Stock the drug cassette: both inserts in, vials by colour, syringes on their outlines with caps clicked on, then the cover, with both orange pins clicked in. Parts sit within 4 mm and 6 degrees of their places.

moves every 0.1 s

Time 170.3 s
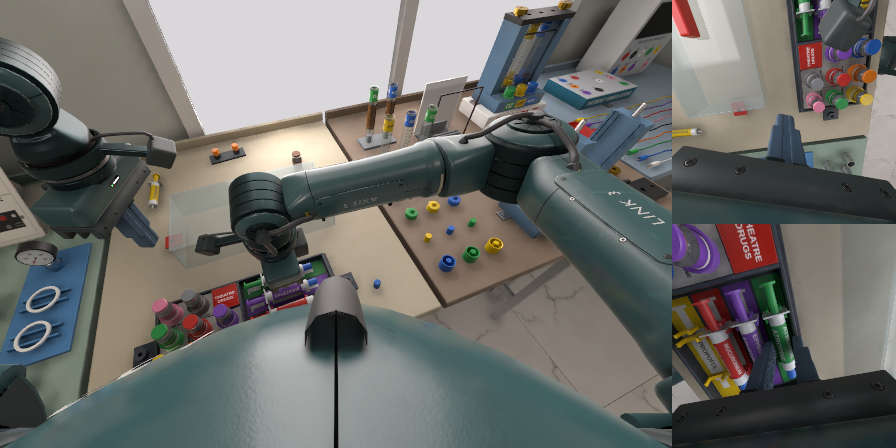C552 R474609308498599514465487593022e548549314 L429581306500600500498500400000e366528265 E500552

R500488500 L494503508500505501532
R504477499500500500506 L487506518500512501500
R521476497498504500500 L478510530499520500500
R541482496496508500500 L472513539498526500500
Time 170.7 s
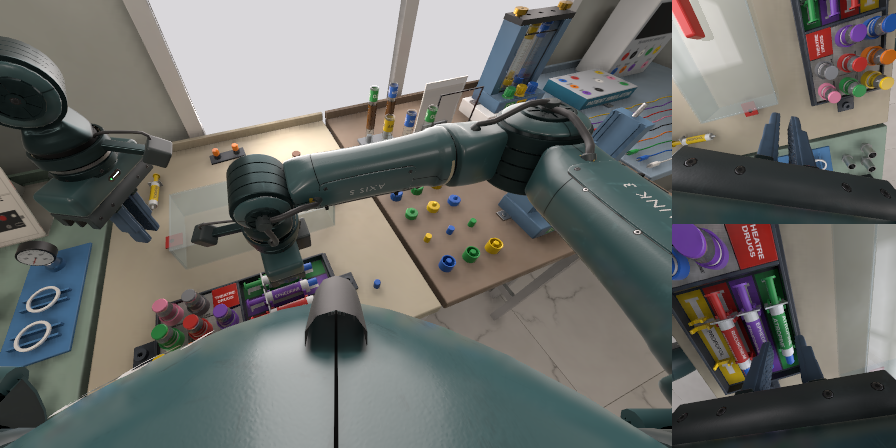C552 R477602308499599513467487593028e552546314 L424583313499600499482499402017e367529266 E500552

R555493496494511500500 L469515545499530501500
R562503495494512500500 L467516547499532501500
R562508494494512500500 L466516548499532501500
R558508494494511500500 L466515548499532501500
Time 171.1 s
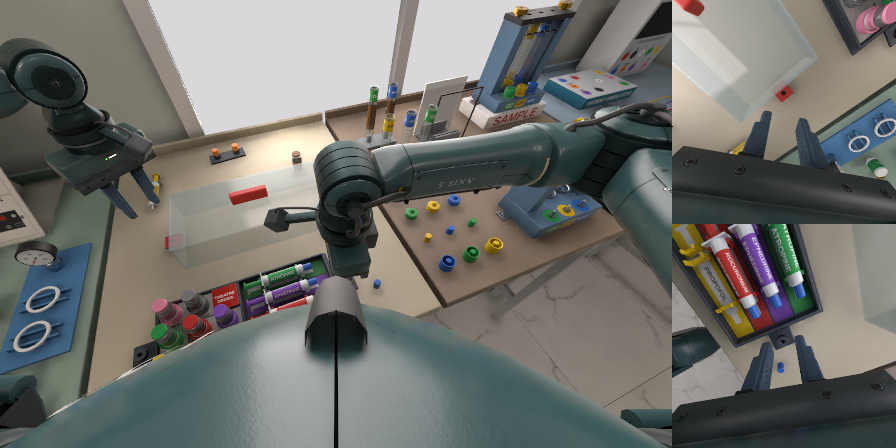C552 R501601306499600506482494598028e576546310 L411589333497600497441496419032e369530272 E500552

R545506496495508499500 L466515548499532501500e514501525
R530505498496505499500 L467516547500532501500e516500526
R514503499498503499500 L468519544500529501500
L472521538500525501500
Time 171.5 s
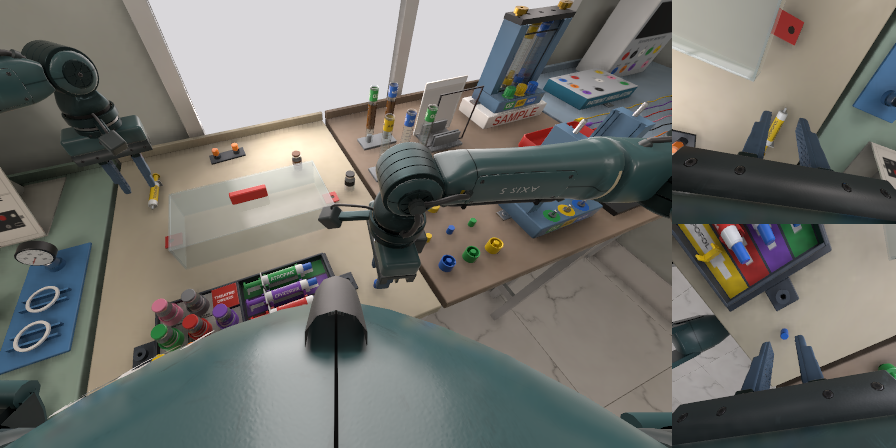C552 R515603305500600500491500600028e590547304 L397596352495600497412494453032e376531283 E500552

L482522525500517501500
R500500500 L493519511501508501500
L498512504
hold
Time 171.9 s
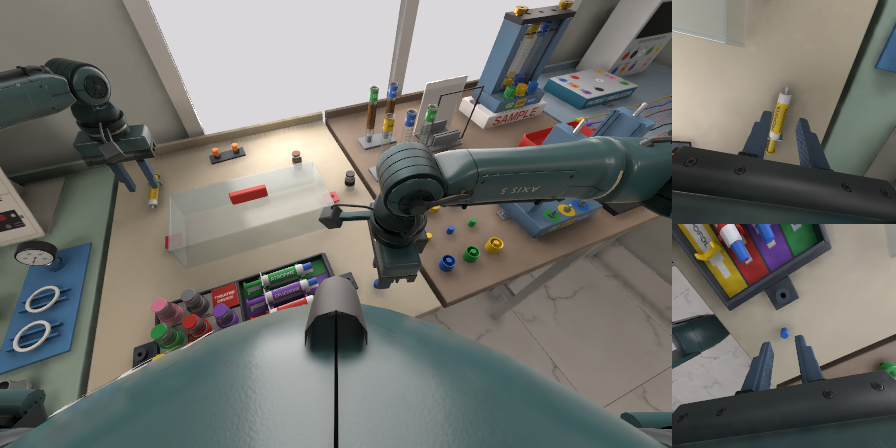C552 R515603304500600500491500600028e590547304 L393604359493600498406493468032e379535288 E500552

L500500500500500500500
L501500500
hold
R500501500 L500501501500500500496
R499505500 L499504503500501500500
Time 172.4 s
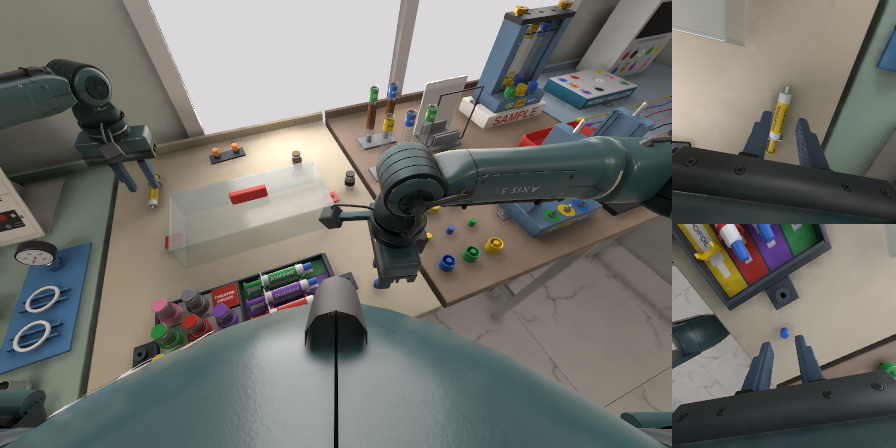C552 R515603304500600500491500600028e590547304 L393604359493600498406493468028e380535288 E500552

R498511501500500500495 L499509505500502500500
R498516501 L499514505
R499518501 L499517504500501500500
R500515500 L499515501
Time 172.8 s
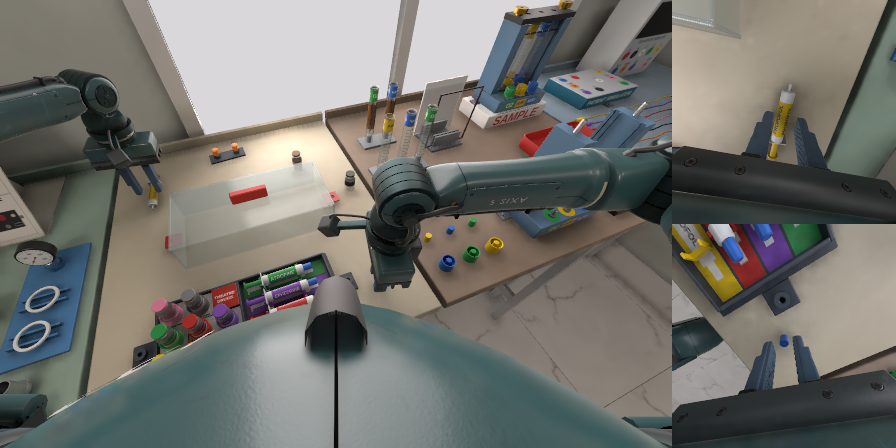C552 R514609305500600500491500600023e589550304 L392609361493600498405493470028e381537290 E500552

R500511500 L500511500
R500506500 L500506500
hold
hold
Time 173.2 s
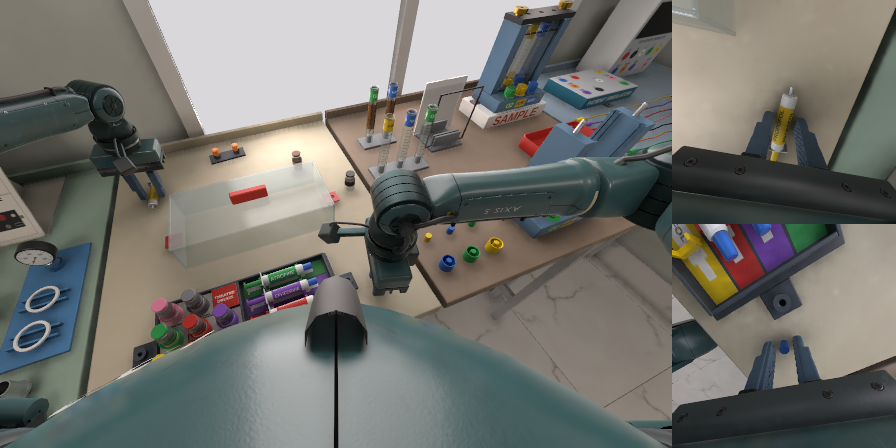C552 R514612305500600500491500600023e589551304 L392612361493600498405493470028e382539291 E500552

R500500500500500500477 L500500500500500500472
hold
hold
hold
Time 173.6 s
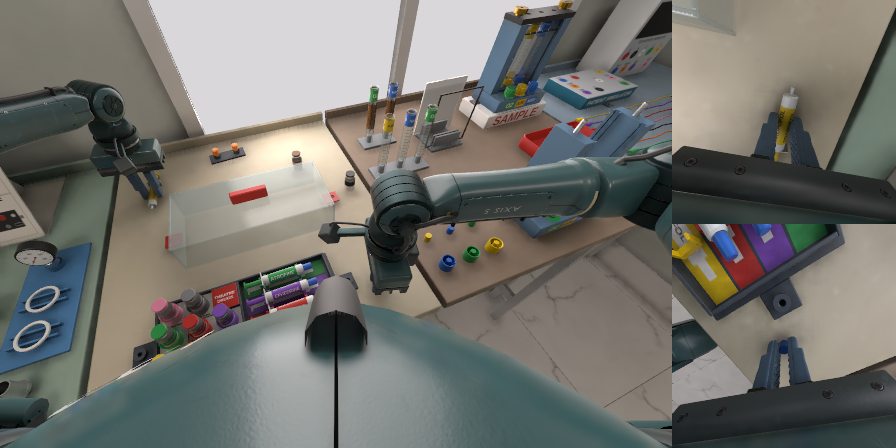C552 R514612305500600500491500600011e589552304 L392612361493600498405493470017e382539291 E500552

hold
hold
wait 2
L501488500
L503474499500499499500
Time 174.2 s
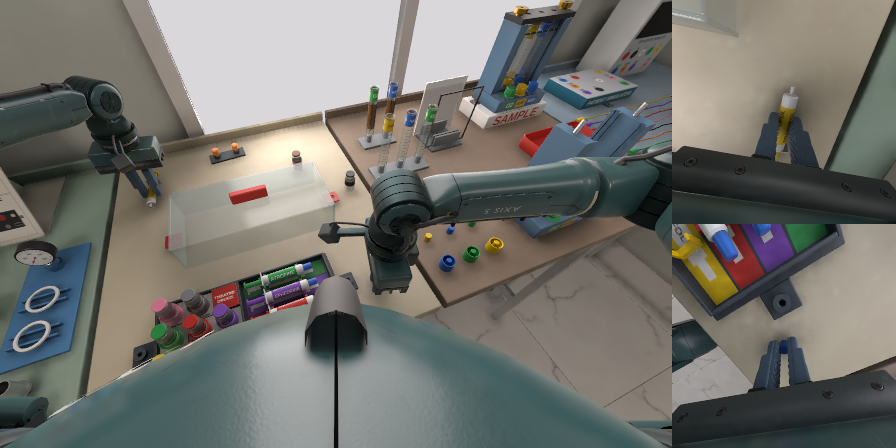C552 R514612305500600500491500600011e589552304 L392609361493600498405493470015e382538290 E500552

L511459495499496497500e496482495
R500498500 L522453489497492495500e496480496
R500490501499502501500 L536457483495487492500e496483494
R499479502498505502500 L548467477493482489500e496490494
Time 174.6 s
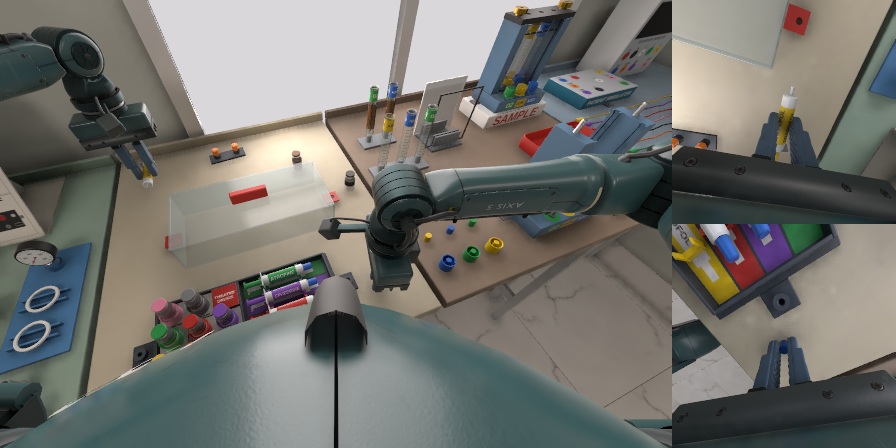C552 R514610305500600500492500600011e589551304 L401593357500600494409498460015e380531288 E500552

R496471504494514506500 L556476473492479488500e496493494
R493468506489524510500 L560482471492478487500
R491468508486532512500 L561486472491477486500
R490469509485536513500 L561487472491477486500
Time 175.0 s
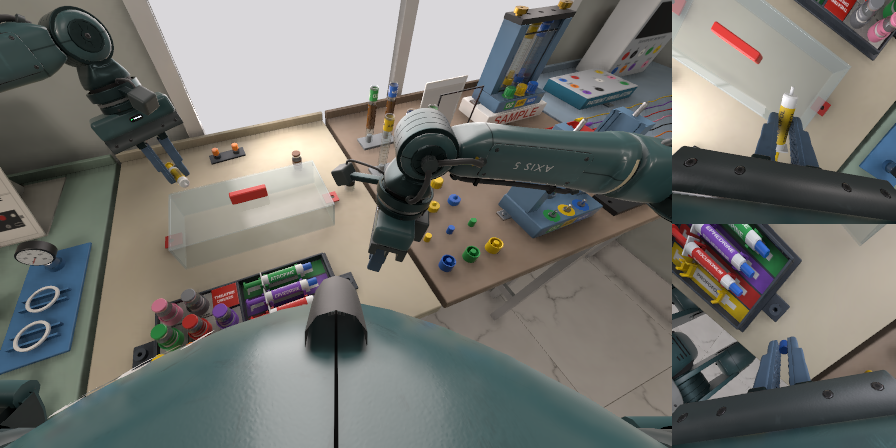C552 R511596308483598487529518594011e594548302 L428584343525596486429508430015e378530286 E500552

R489470511485537514500 L561486473491477486500e496501495
R490471512485537514500 L561485473492477486500e497499496
R490470512485537514500 L561486473492477486500e496501495
R489469513484538515500 L562486473492477486500e497500496
